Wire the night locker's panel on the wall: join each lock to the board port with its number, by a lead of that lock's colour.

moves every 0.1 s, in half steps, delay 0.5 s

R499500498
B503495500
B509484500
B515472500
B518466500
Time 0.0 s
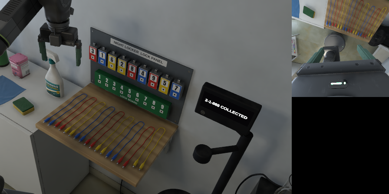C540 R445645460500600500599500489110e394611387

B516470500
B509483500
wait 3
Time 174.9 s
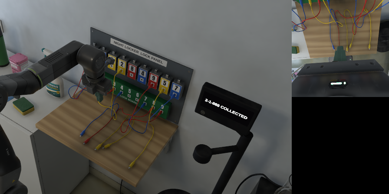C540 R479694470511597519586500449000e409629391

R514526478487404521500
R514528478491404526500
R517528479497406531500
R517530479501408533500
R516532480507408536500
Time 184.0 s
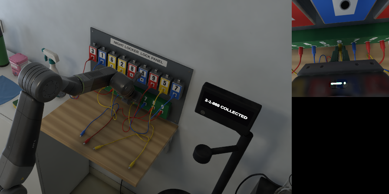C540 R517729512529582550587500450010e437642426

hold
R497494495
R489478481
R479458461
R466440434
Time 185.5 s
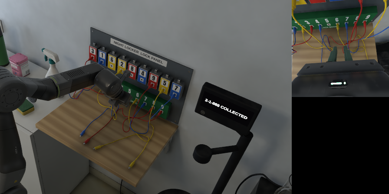C540 R502708481527585546587499451021e418631399

hold
hold
hold
hold
hold
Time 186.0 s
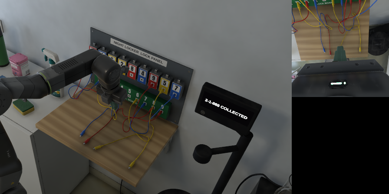C540 R494695460513597522587500450000e413630392

hold
R500500500
hold
R498500501
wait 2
R503504493496522505500
R508508487492548513500
R517514482488572518500
R521518474483588518500
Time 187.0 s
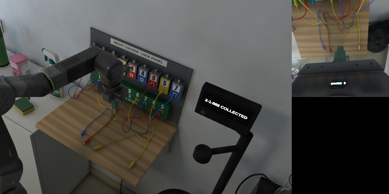C540 R495694460511597519586500450000e414630393

R525520469481596515500
R525520469479600512500
R525520469477600508500
R526522471473598503500
R527524468471598500500
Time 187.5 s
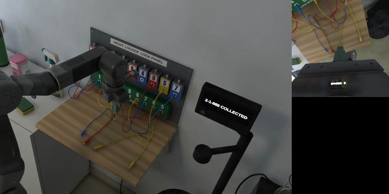C540 R497697457507599509560502420000e417630397

R527524468471598496500
R527526468469596489500
R527528468465594487500
R525530469463594484500
R525532469462592480500
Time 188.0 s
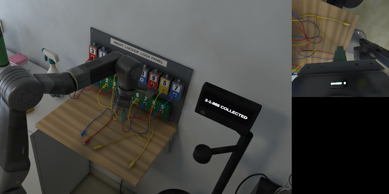C540 R504702449496599485475484405000e429634407

R525536469460590476500
R523542470456588474500
R521550474455582472500
R516554477459572472500
R511552483472546480500
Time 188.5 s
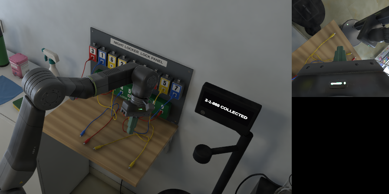C540 R512710441483592464410470467000e442640416

R503544491486522490521
R499528496495508496500
R499512498
R499502498
hold
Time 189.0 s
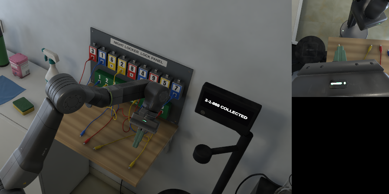C540 R518723434470580448410495544000e456650424

R499498498
hold
hold
hold
hold
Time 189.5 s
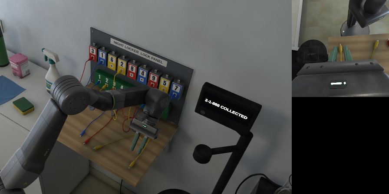C540 R519729433469579446413499549021e459652425

R496498498
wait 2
R499498498
hold
R498502497
R497520495
R494542492499502498500
R493554490
R493552490500502500500
R494544492
R496536493502502499500
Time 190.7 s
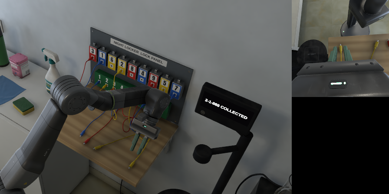C540 R519729433469579446413499549021e459652425

R496526498
R496518498
R496510498
R498504497
hold
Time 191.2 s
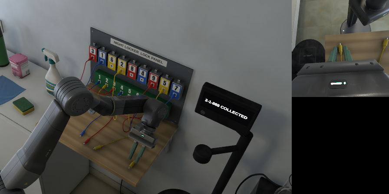C540 R518741431469578446413499550021e461654427

R499500498500500500479
hold
hold
hold
hold
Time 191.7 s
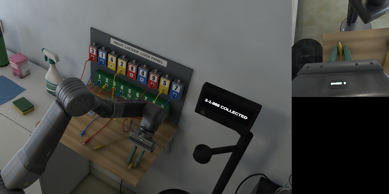C540 R517746431469579447414500551021e462655427

hold
R497464507506492501500
R499428517512482504500
R495396532526462509500
R490388543536440514500
R486384555542424513500
R483394564544414512500
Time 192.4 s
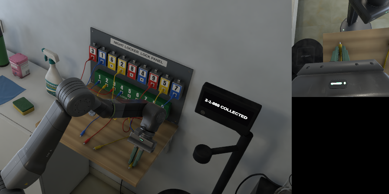C540 R517746431469579447414500551010e463655427

R479410569543408510500
R476424572540404507500
R473440575537402502500
R475454577535400496500
R476468579532400491500
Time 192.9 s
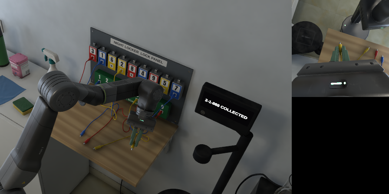C540 R516721440482589458402484509010e449645421

R475480582529400486500
R475496584524400479500
R476508586523400473500
R477524588519402468500
R477540592519404463500
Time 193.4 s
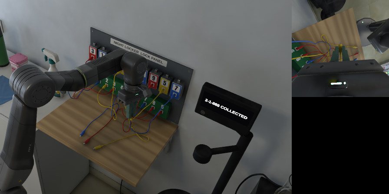C540 R510702460504599486434492425010e433637414

R482558596516408456500
R489574599514414452500
R498586595510426455500
R506586585509442460500
R509570561506466477500
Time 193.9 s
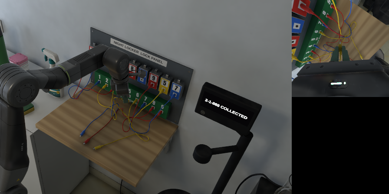C540 R504702483522595521521516404010e424633409

R511548538
R508526519502498499500
R504512509
R501504502
hold
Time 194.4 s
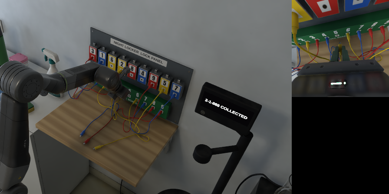C540 R503721508531581551584502445010e426636417

hold
hold
hold
hold
hold
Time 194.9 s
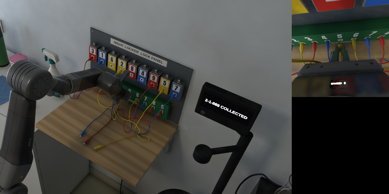C540 R505729514531579554587500450010e430639423

R499498498502500499500
R503498501503500498500
R505498504503500498500
R504498507
R504498509
R506498513
R507498514
R508498516
R509498518
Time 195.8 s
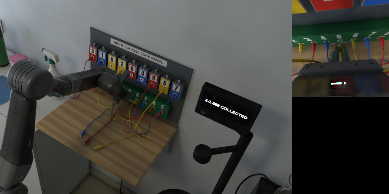C540 R506729515532577555587500450010e430640424

R509498518
R507498514
hold
hold
R502498506
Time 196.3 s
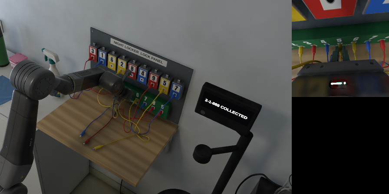C540 R507729518531578554587500450010e432641426

R499498498505500497511
R498498497
hold
hold
R496496493
